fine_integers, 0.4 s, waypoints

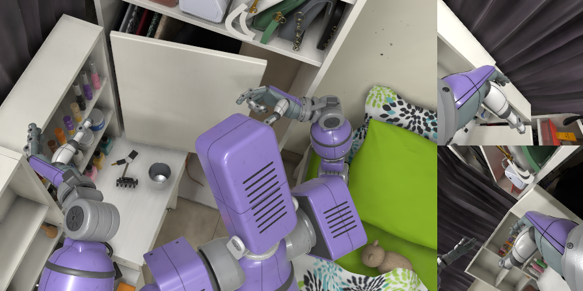R 350 -134 565, -16 99 3, 99 16 5, 43, tips 15 6 124, 15 84 125, 6 44 74, -10 40 66. L 400 294 711, 86 -50 -11, -43 -83 36, 96, tips 15 12 123, 21 -106 124, 4 -106 125, -13 -107 122. Camera -61 283 1484, 35 -29 -89, -45 -89 12
34991,-13356,56497,-10417,-12854,-11393,4288,1525,605,12433,1544,8424,12515,599,4361,7426,-1005,4011,6586,39970,29442,71123,19874,-1563,16017,9600,1501,1196,12309,2112,-10563,12425,394,-10616,12531,-1257,-10692,12153

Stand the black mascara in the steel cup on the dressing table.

37379,-4148,55597,-9832,-12133,-10947,1718,1521,2300,12444,1543,6412,12531,601,4360,7416,-1006,3971,6636,39981,29454,71109,19872,-1572,16010,9600,1501,1196,12309,2112,-10563,12425,394,-10616,12531,-1257,-10692,12153
